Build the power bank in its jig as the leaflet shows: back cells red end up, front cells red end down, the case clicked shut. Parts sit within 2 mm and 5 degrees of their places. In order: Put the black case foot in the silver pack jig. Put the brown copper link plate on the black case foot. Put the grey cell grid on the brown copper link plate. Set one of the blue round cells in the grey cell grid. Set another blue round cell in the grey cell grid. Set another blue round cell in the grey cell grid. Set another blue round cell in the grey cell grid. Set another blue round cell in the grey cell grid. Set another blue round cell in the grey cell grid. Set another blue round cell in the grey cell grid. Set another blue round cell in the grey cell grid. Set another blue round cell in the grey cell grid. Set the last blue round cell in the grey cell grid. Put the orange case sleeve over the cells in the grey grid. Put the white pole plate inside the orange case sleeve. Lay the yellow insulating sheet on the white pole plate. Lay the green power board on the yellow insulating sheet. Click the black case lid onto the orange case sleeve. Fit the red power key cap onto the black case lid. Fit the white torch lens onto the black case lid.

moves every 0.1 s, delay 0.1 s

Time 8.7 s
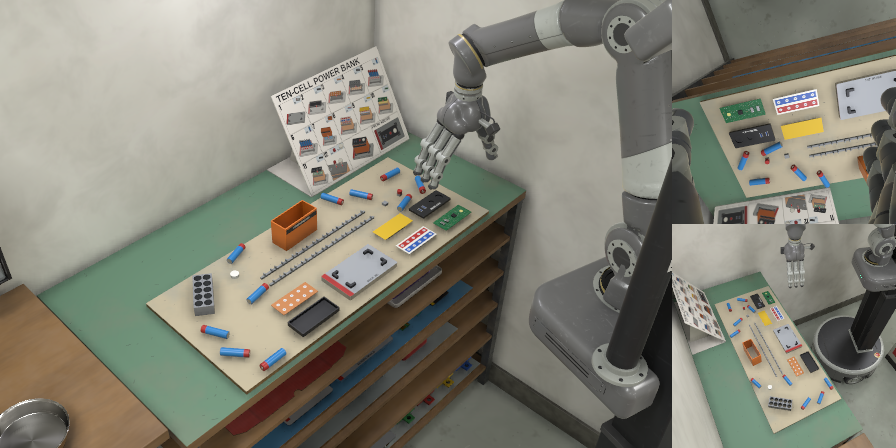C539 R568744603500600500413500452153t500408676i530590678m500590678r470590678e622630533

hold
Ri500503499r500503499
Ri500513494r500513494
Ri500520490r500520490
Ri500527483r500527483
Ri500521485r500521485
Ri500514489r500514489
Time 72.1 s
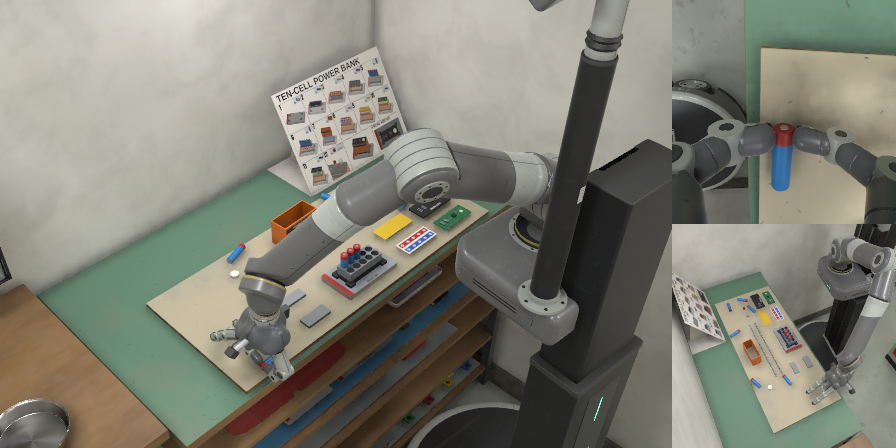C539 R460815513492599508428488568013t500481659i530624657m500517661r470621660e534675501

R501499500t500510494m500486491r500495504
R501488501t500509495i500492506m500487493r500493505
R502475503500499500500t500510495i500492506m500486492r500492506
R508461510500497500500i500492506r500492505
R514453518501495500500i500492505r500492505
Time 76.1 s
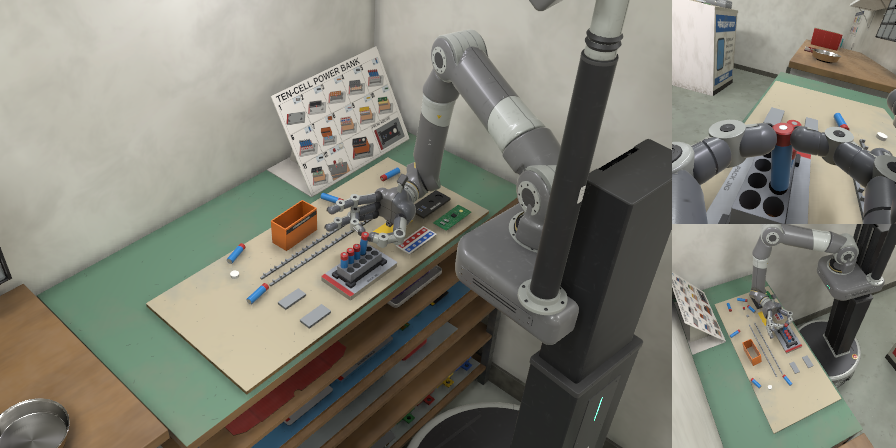C539 R515790593443504418419484556010t500482658i530595676m500515660r470594676e566691630

R500503501498500498500
R498503502496500496500
R497503503494500494500
R497504503494500494500
R497506502495500495500
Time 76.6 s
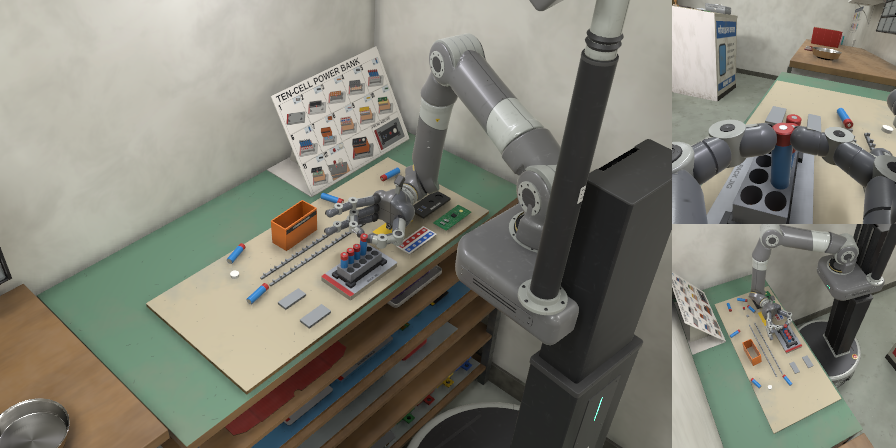C539 R515792594443503418418493557010t500482658i530595676m500515660r470594676e565694630

R498508502497500497500
R500510500
R500509500
R500507500
R500505500
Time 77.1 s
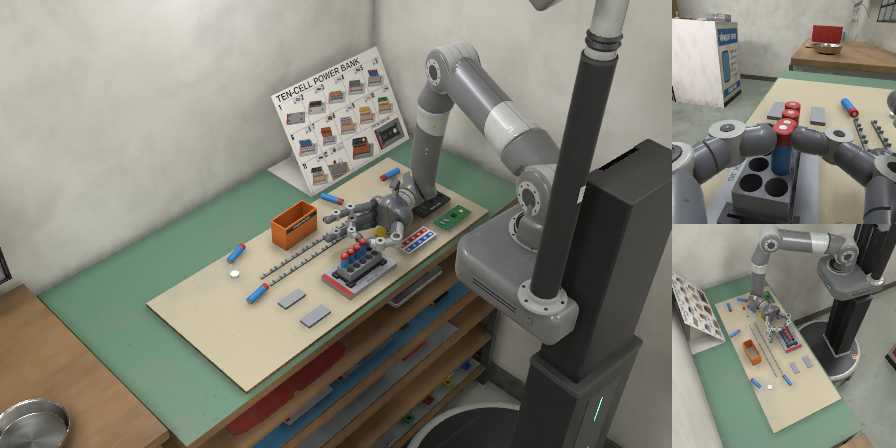C539 R514797595443501418418500557010t500482658i530595676m500515660r470594676e563699631

hold
hold
Rt500507496m500489494
Rt500502499m500496498
Rt500499500m500501500
Rt500498500m500502500
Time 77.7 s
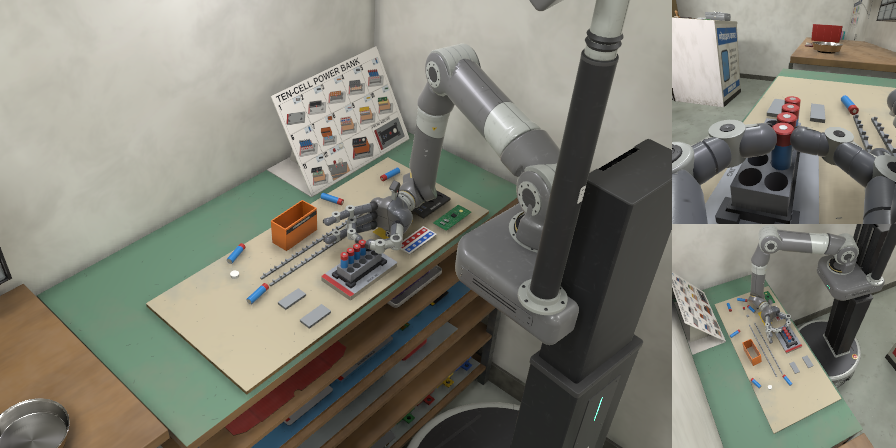C539 R514798595443502418418500557010t500482658i530595676m500515660r470594676e563701631

Rt500496500m500503500
Rm500503500
hold
Ri500510495r500510495
R500498500i500519490m500501500r500517491
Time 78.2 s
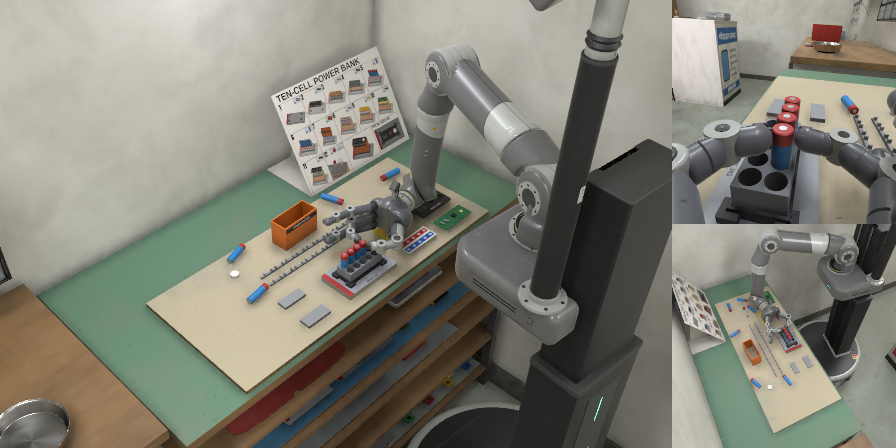C539 R514798595443502418418500557018t500478658i530595676m500519660r470594676e563701631

R501492500501500498500i500523486r500517490
R502486503505500497500m500501500r500516489e494475490
R508486514516500496500i500509492r500514490
R516488527526499495500i500507494r500510492
R524491540531497495500i500506495r500506495
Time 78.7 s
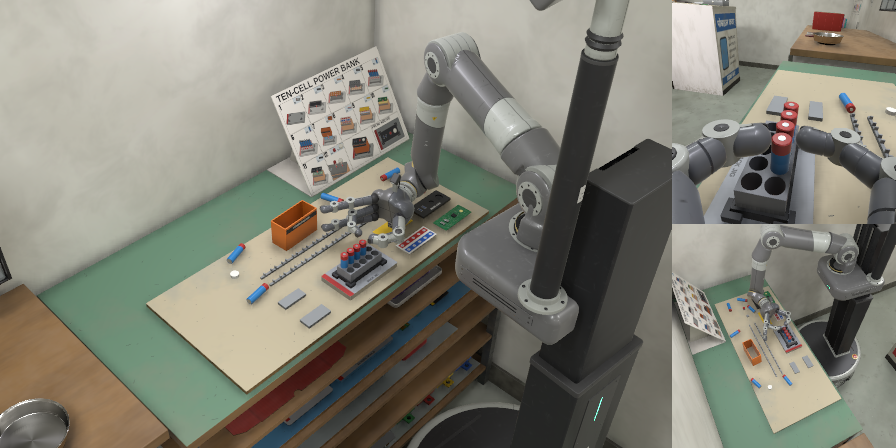C539 R515794597443513419418496557019t500478658i530619662m500520660r470618662e562690627

R528495548533496494500e502452472
R529499551532495494500e501461474
R529501551531493494500r500505496e501470478
R530503551530492493500e500476481
R530505551528491493500r500503497e499481483
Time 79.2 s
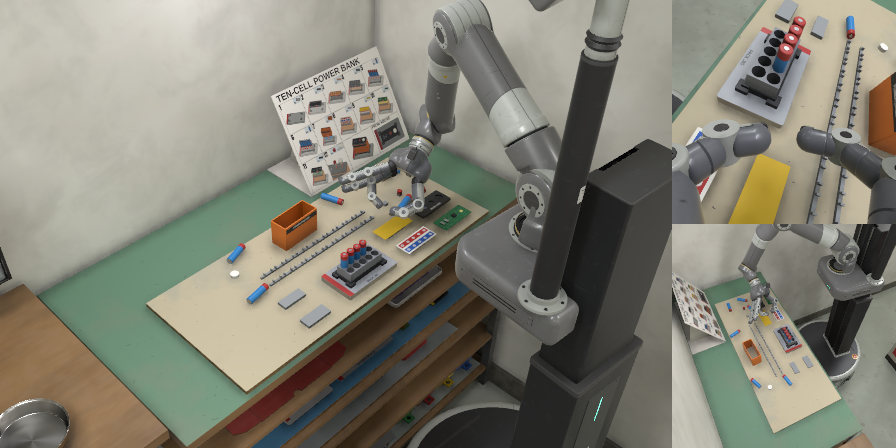C539 R530793623452562438413474541020t500478658i530625657m500520660r470622660e564666614

R529507550527490492500
R529509550527490491500
R529510550527489490500
R528513548526488490500e491498491
R526516546525488489500e488502493
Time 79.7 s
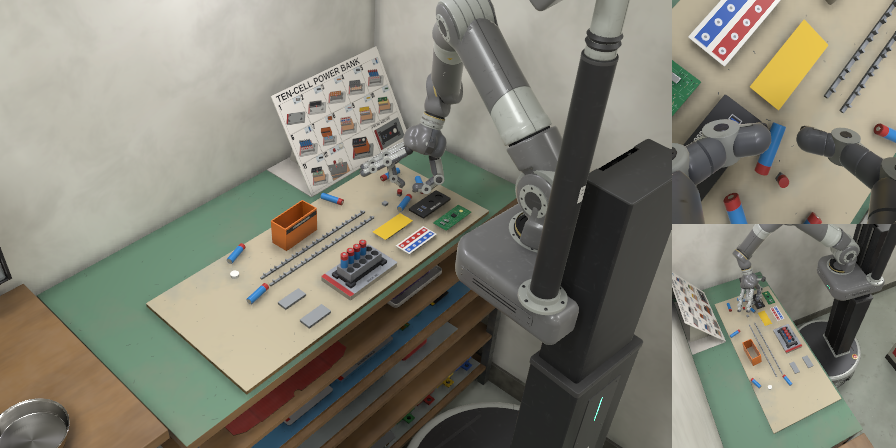C539 R547797652471591470404473510020t500477658i530625657m500520660r470625657e563659608

R523519540523488489500e488505496
R517520529516491492500
R511519517508494496500
R505513508
hold
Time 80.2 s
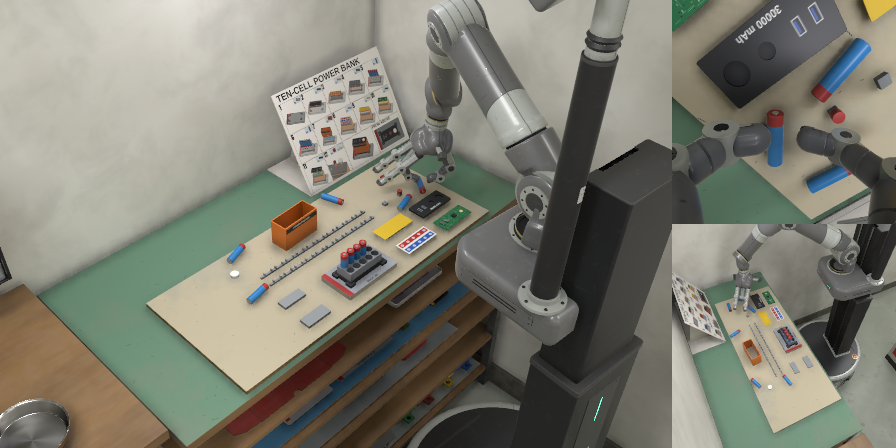C539 R557806671487599498402487486020t500477658i530625657m500520660r470625657e560663609

hold
hold
R499507500
R499513500
R499515500
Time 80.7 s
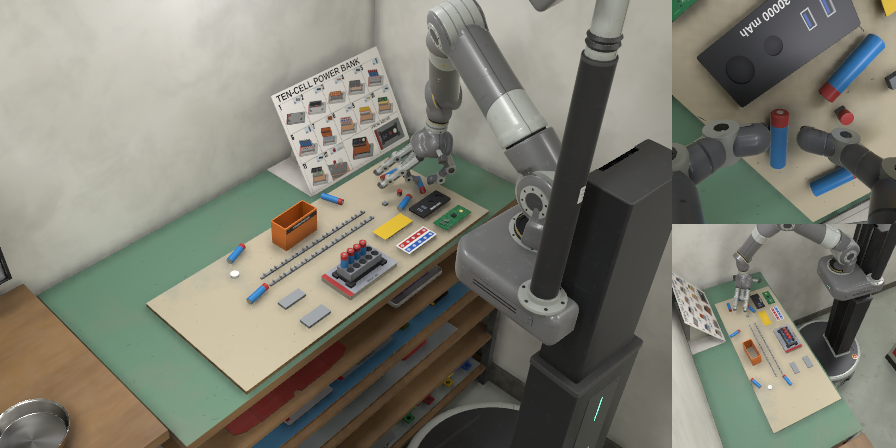C539 R558809672488599498402488485020t500477658i530625657m500520660r470625657e560664610

R500513500
R500510499
R500506500t500504500m500496500
Rt500505500m500495500
Rm500495500
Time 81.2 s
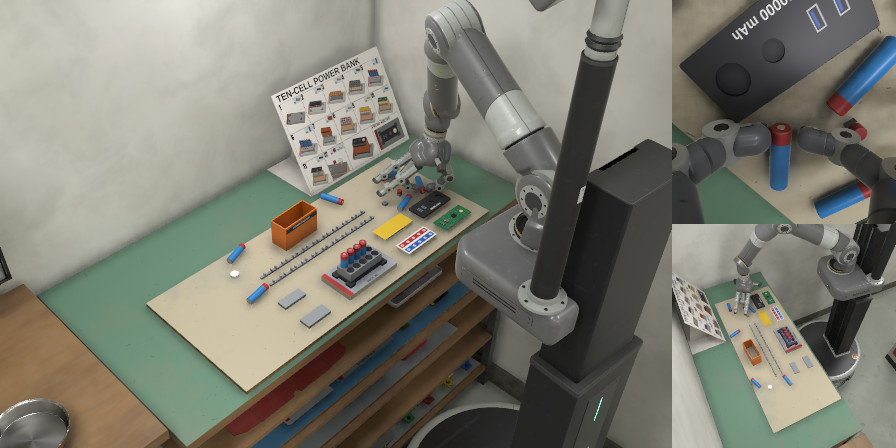C539 R557815672488599498402488485019t500478658i530625657m500520660r470625657e559668613

Rt500498500m500495500
Rt500501499i500499501m500495497r500498502
Rt500505497i500495504m500490494r500493506
R500498499t500510495i500491507m500487492r500493506
R499487498499502500500t500509495i500492506r500492506
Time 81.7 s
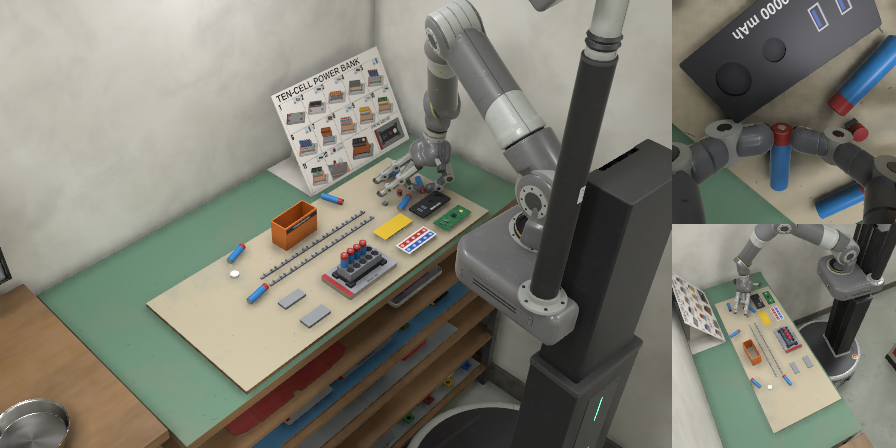C539 R557815672488599498402488485011t500480658i530623659m500514659r470623659e559668613

R497474494496504502500t500510495i500492506m500487493r500492506
R491464482488507506500i500492505m500486493r500492506e507484491
R485461469479509510500i500492505r500492505e512487496
R478465459473510512500i500492505r500492505e515492503
R475472451471510513500i500492505r500492505e515498508
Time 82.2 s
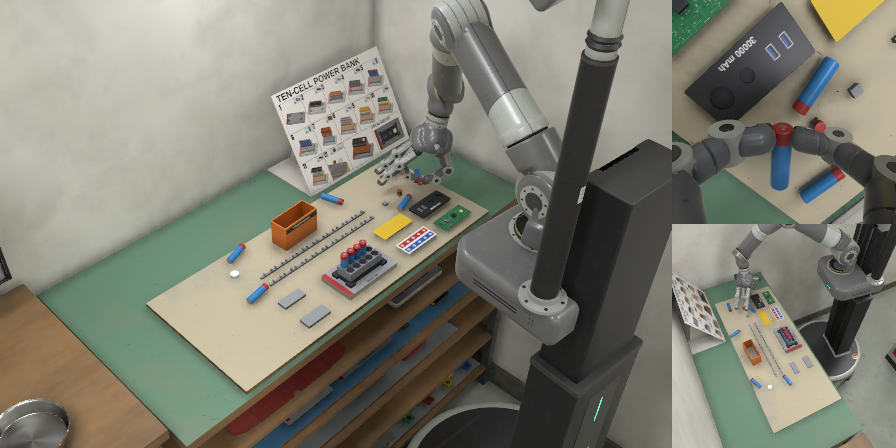C539 R554801663479596484402478498010t500481658i530609668m500515660r470610668e562661609

R474479447470509512500i500492505r500492505e512504512
R472483445469508511500i500491504r500492504e510510515
R470487445468507510500e507515517
R471491444468507510500i500495502e504521520
R470494443467506510500r500497501e502526522
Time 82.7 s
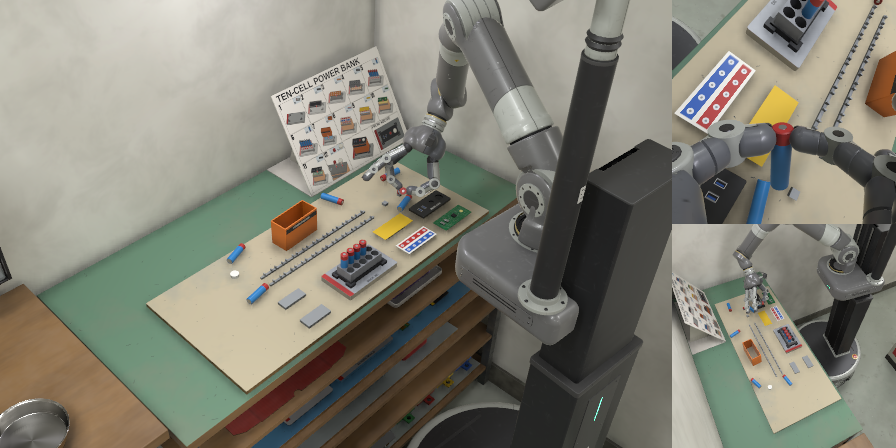C539 R539789634456569443410467529010t500481658i530597675m500515660r470598675e568662613

R470497443467504509500e501534525
R471501445466503509500e500543528
R473504450467503509500e499551529
R479507463474501507500
R487509477483500505500
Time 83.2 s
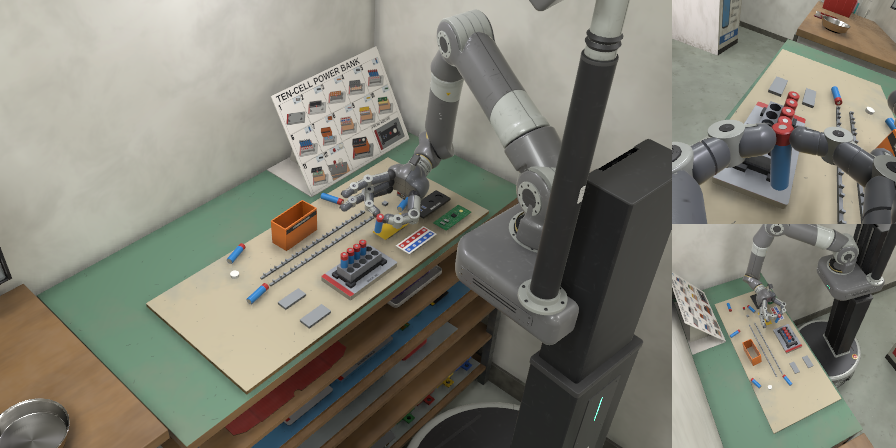C539 R523787603444519419418480553010t500481658i530595676m500515660r470595676e567681626

R494506489491501503500
R498502497
hold
hold
R498503499501500500500
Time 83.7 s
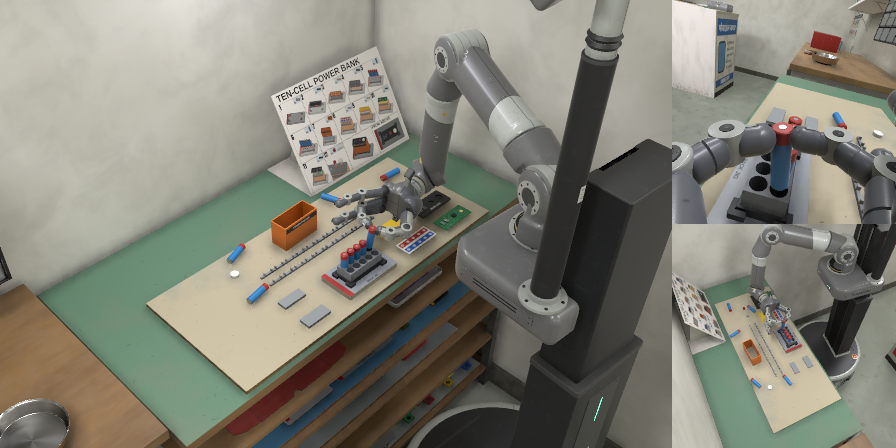C539 R520789597443503418419485556010t500481658i530595676m500515660r470595676e567691630

R498506499
R498506499501500499500
R499504500
R500502500499500499500
R500503500498500498500
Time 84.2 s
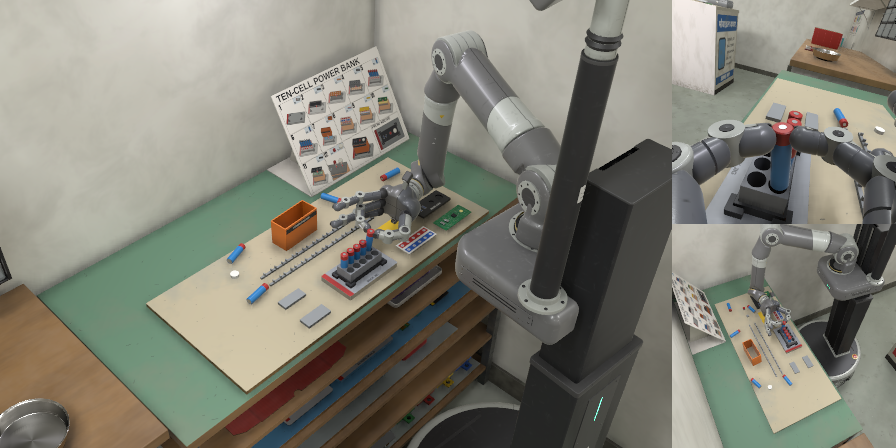C539 R519791597443504418419485556010t500481658i530595676m500515660r470595676e566692630

R499503502496500496500
R497503503494500494500
R496504503494500494500
R497506502495500495500
R498508501497500497500
